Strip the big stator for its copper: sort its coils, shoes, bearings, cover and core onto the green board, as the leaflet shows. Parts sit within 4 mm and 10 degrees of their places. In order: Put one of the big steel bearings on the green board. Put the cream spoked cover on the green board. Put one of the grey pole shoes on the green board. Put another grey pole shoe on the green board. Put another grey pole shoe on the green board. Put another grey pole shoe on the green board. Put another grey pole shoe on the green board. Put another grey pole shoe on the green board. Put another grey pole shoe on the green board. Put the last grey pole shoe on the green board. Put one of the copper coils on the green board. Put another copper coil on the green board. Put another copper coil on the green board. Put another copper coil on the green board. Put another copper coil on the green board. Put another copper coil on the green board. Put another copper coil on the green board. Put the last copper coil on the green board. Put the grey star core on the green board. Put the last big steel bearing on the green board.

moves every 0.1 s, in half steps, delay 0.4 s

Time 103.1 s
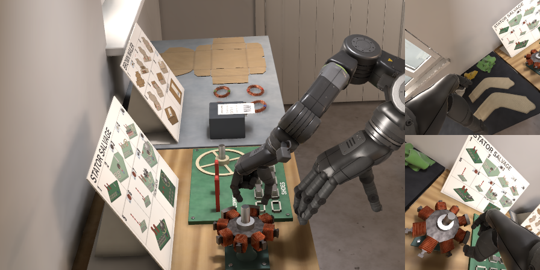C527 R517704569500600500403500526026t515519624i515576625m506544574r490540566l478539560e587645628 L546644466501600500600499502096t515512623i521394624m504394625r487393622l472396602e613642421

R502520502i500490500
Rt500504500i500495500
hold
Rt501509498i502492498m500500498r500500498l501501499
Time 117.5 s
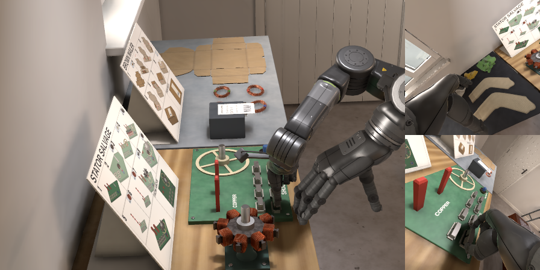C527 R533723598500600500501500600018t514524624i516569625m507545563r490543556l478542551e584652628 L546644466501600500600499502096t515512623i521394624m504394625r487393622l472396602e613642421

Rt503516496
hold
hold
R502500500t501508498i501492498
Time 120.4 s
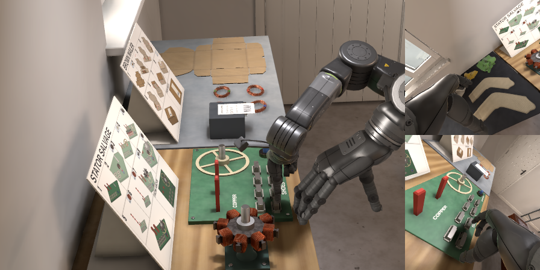C527 R534715598500600500501500600071t515497625i520598626m505568618r490540565l478538559e585649628 L546644466501600500600499502096t515512623i521394624m504394625r487393622l472396602e613642421

hold
hold
hold
R504498496494504506500t500505501i500502499m500498500
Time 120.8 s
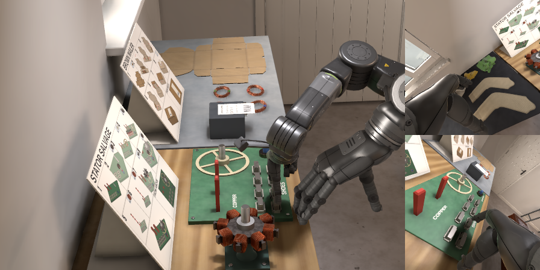C527 R534715598500600500501500600096t515488623i523602626m506605625r490540566l478539560e585649628 L546644466501600500600499502096t515512623i521394624m504394625r487393622l472396602e613642421

R505496490487512513500t500511501i500496499m500493500
R510494479476524524500t500516501i500491499m500487500e514494523
R512494471467534533500t500514500m500487500
R515494463461540541500t500512500i501490500m500488500
R517496461456542543500t500513500i501488500m500488500
R517498457456544545500t500508500i500487500m500488500
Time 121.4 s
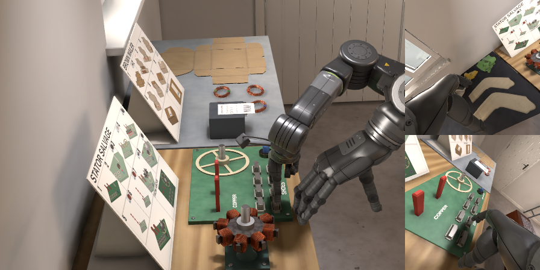C527 R534715596495600494506506600090t515496624i523598626m506602625r490540566l478539560e586649630 L546644466501600500600499502096t515512623i521394624m504394625r487393622l472396602e613642421

R515498457456544543500t500506500i500494500m500490500
R515498457456544543500t500503500i500495500m500495500
R516498455454544544500t500501500i500499500m499500500
R516500455456544545500t500506500i500495500m500498500r500500499l501500499
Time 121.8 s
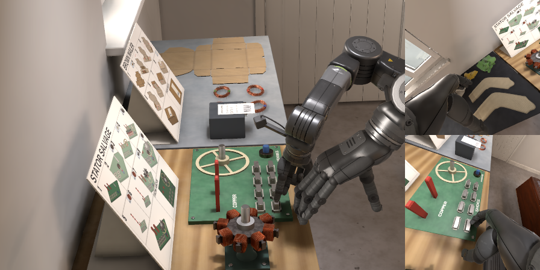C527 R535714588465590475526535590058t515512624i524584625m506585625r490540566l478539560e590649637 L546644466501600500600499502096t515512623i521394624m504394625r487393622l472396602e614642421

R516500453456544545500t500499500i500499500m500499500r499500500l501500500
R514500453456544545500t500506500i500496500m500496500r500500499l500500499
R512502451454544544500t500499500i500501500m500499500r500500501l500500501
R506504450454544544500t500499500
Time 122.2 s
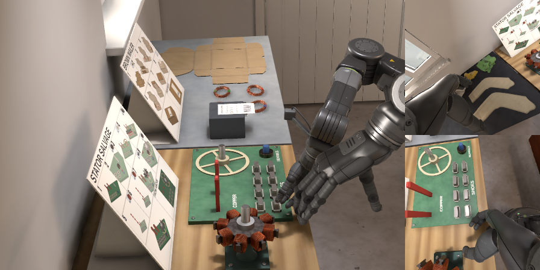C527 R536713579433566467534567566048t515516624i524578625m506579625r490540566l478539560e594652644 L546644466501600500600499502096t515512623i521394624m504394625r487393622l472396602e613642421

R500508450456544545500m500501500e460542453
R496510450459542541500
R494510449463538537500
R494506455474528528500
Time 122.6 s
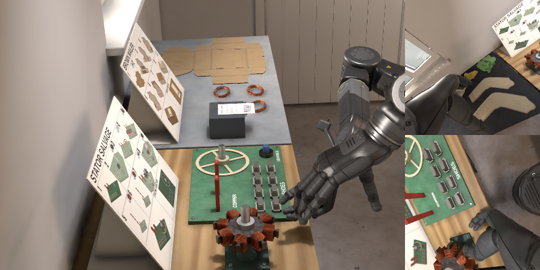C527 R538713570409534476525591534042t515519624i524576625m506576625r490540566l479539559e592658643 L546644466501600500600499502096t515512623i521394624m504394625r487393622l472396602e613642421

R495504467485516517500
R497502484493506507500
R500500496
hold
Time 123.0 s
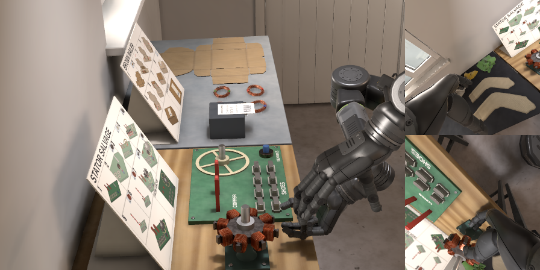C527 R536714561400505497505600505045t515517624i524577625m506577625r490540566l479539560e584666633 L546644466501600500600499502096t515512623i521394624m504394625r487393622l472396602e613642421

R502498502500500500500
hold
R500498502
R496498502
R484496503
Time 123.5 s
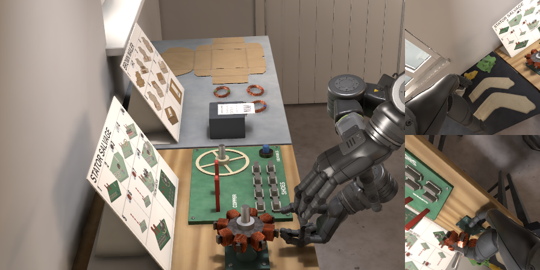C527 R535714558400500501500600500045t515517624i524577625m506577625r490540566l479539560e581670627 L546644466501600500600499502096t515512623i521394624m504394625r487393622l472396602e613642421

R472496502
R464498503e500494500
R462498503
R468498501t500506500i500495500m500495500
R480498500t500511500i500489500m500489500
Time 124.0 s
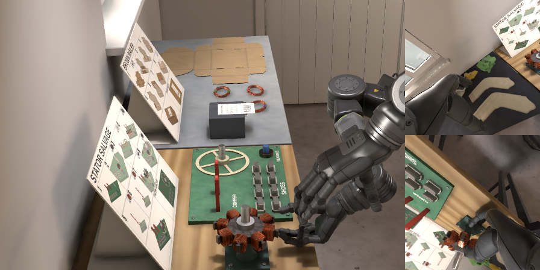C527 R534714558400500502500600500045t515517624i524577625m506577625r490540566l479539560e581670627 L546644466501600500600499502096t515512623i521394624m504394625r487393622l472396602e613642421

R492498501t500504500i500499500m500499500r500500499l500500499
Rt501509498i499496499m500497499r500500497l500500498
Rt501516496i499495498m500495497l501500497
R500498502t502519495i499491498m500492497r500500497
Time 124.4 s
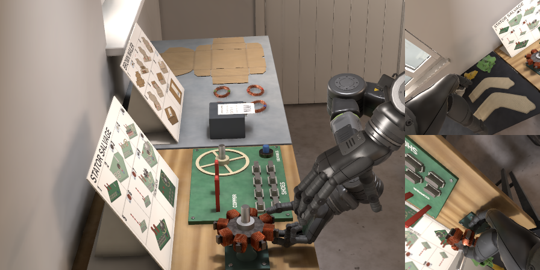C527 R527714558400500502500600501045t515517624i524577625m506577625r490540566l479539560e581669627 L546644466501600500600499502096t515512623i521394624m504394625r487393622l472396602e613642421

Rm500493498r500500497l501501497
R502500504498498500500t502518495i499491498m500492498r500500497
R499500510498488500500r500500497l500500498
R495500518500476500500r500500497l500500498
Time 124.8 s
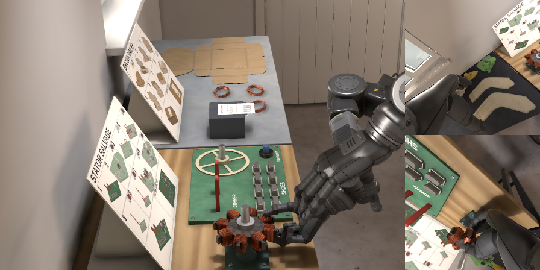C527 R525714558400500501500600500031t515524624i523571625m506570624r490540564l479539558e581670627 L546644466501600500600499502096t515512623i521394624m504394625r487393622l472396602e613642421

R490500525500462500500t502519495i499492499l500500498
R483500531500452500500r500501497l500501498e552488582
R481498533500446500500e560484583
R478500530502444500500e557480571
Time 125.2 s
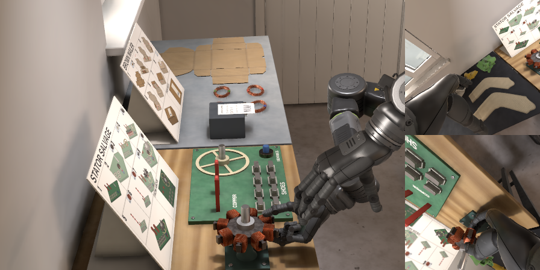C527 R525714558400500499500600500030t515525624i523570625m506569624r490540561l479540555e582670629 L546644466501600500600499502096t515512623i521394624m504394625r487393622l472396602e613642421

R476500526500442500500m499494498r499501499l500501498e552476558
R474500524500444500500e541464541
R476500520500450500500
R478498518500458500500r500501499
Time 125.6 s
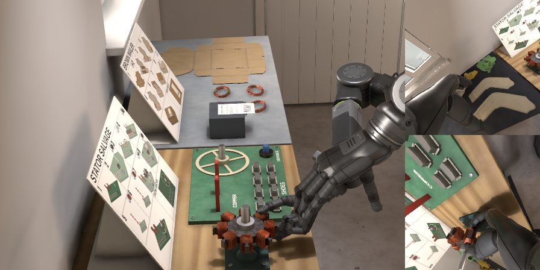C527 R523714562404500471500600500030t515524624i523569625m506569624r490541558l479541553e591668643 L546644466501600500600499502096t515512623i521394624m504394625r487393622l472396602e613642421

R486498519500474500500e506458496
R496496524e511484507
R507498533e520508522
R513498541e528508528
